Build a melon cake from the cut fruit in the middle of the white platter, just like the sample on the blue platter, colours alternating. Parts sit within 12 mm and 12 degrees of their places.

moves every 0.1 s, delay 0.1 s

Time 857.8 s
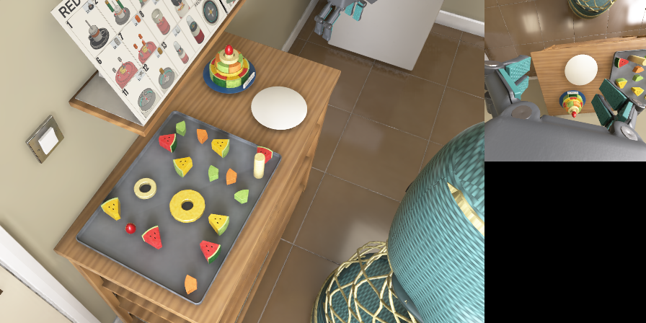C557 R568707498499600500423499436112e687626493

hold
B500500504
B500500513
B500500526
R498500499 B500500539
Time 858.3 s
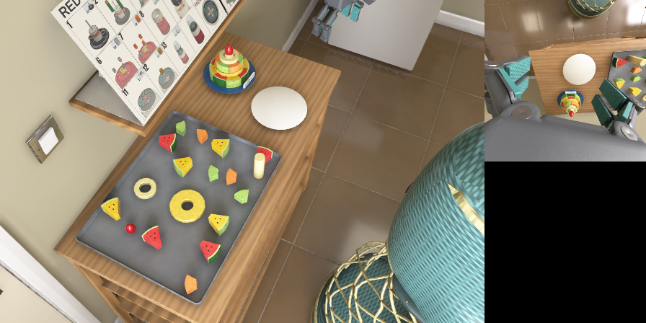C557 R565707496499600500425499434112e685626494

B500500551
R498500499 B500500560
B500500567
R499500499 B500500573
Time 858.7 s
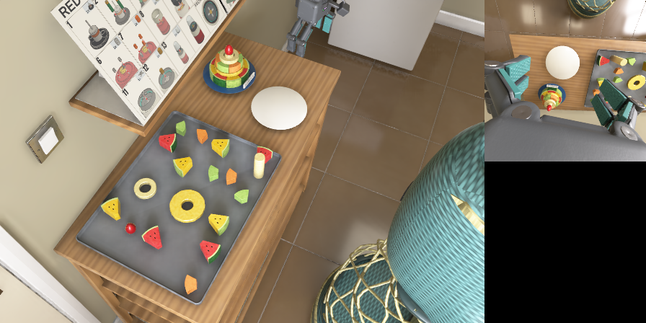C557 R544707481499600500437499423112e665626498

R499500498 B500500575
B500500575
B500500573
B500500568
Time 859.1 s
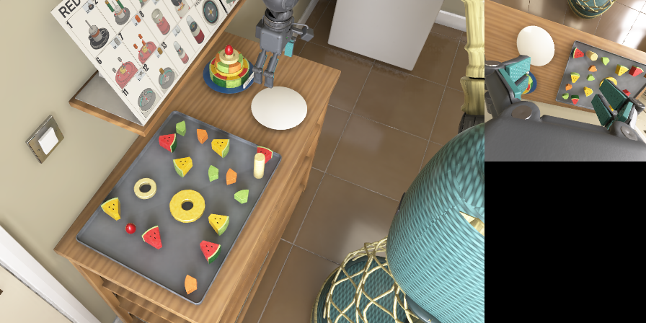C557 R519707454499600500456499410112e633626498

B500500562
B500500552
R501499501 B500500541
B500500529
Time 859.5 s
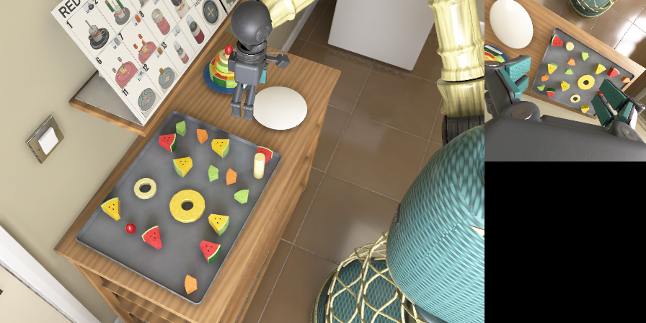C557 R504707430499600500472500404112e608626493

B500500516
R501500501
hold
hold
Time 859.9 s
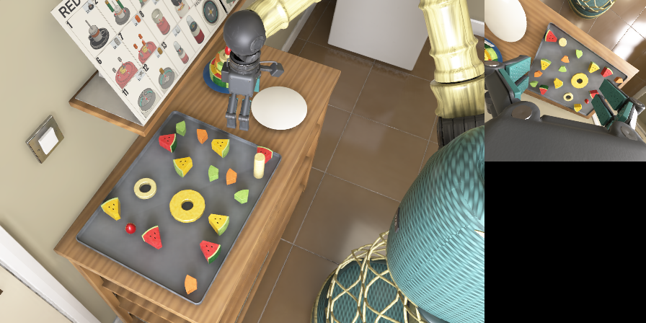C557 R502707425499600500476499403112e600626491

hold
hold
Re497505505
Re493514514
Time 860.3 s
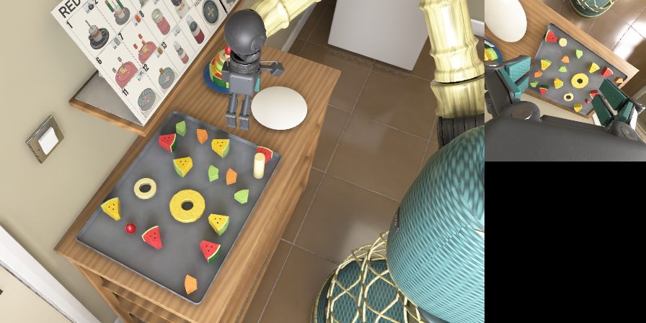C557 R502707425499600500476499403112e601626491

Re489521520
Re488524520
Re488525519
Re487525518
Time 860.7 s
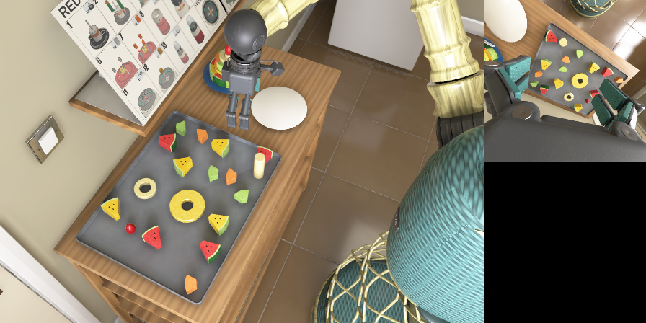C557 R502707425499600499476499403112e597634499

Re487525517
Re486525515
Re488521512
hold
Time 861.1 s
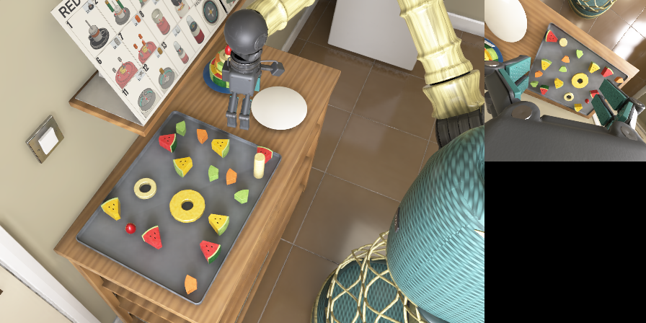C557 R502707425499600499476499403112e592645506

R500500499
hold
hold
hold
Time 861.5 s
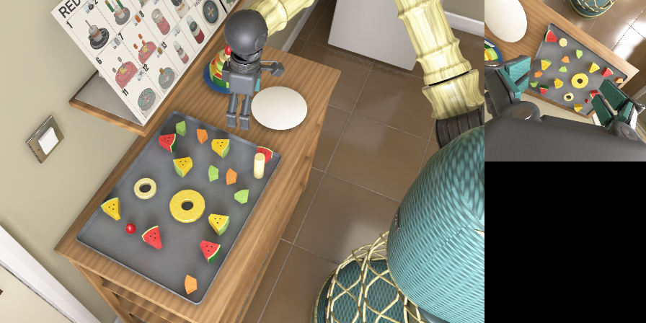C557 R502707425499600499476499403112e590647508

R500501499
R500504499e499506500
R500510500e499512501
R500515500e500517500
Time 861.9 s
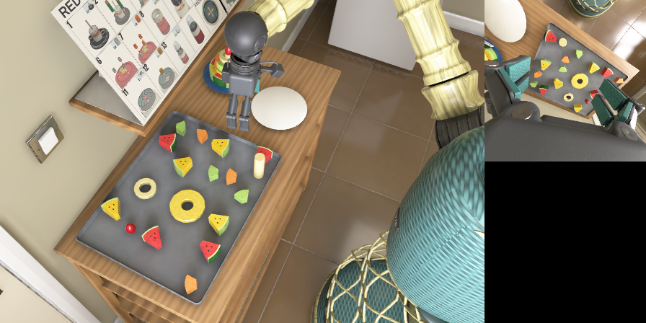C557 R502708425499600499476499403112e590648508

R500519500e500520500
R500524499e499522500
R500526499e499522500
R500524500e500521500
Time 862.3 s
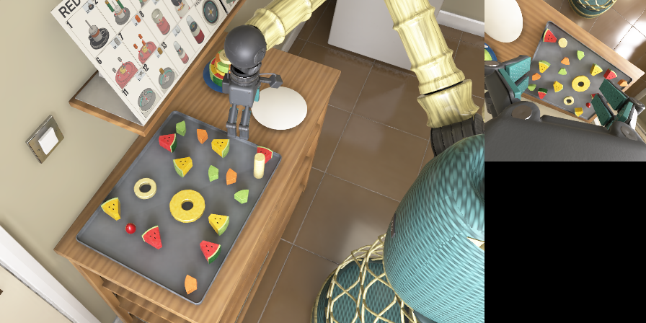C557 R502718425499600499476499403112e590657508

R500521500e500521500
R500519499e500520500
R500521499e500521500
R500521500e500521500
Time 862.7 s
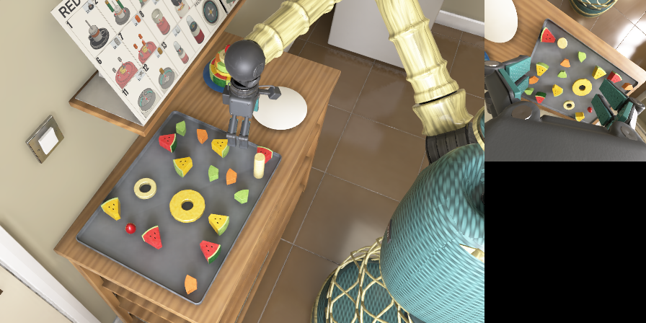C557 R502728425499600499476499403112e590666508

R501519500e500520500
R501519500e500520500
R500519499e500520500
R500520499e500520500
